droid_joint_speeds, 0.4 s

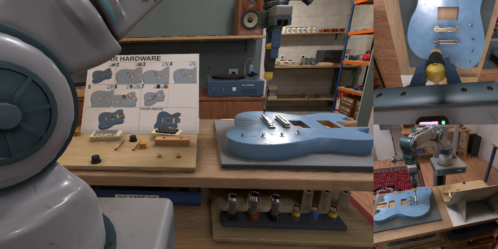R joints 33 50 -6 42 6 89 48, 608 -356 1122, 0 0 -100, -100 -9 0, 31. Torso joints 546. Camera -96 -152 1134, 95 7 -31, 7 -100 -2

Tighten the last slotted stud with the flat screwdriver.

[0.12, 0.05, 0.36, -0.09, -0.27, 0.06, -2.05, 0.80, 0.000]
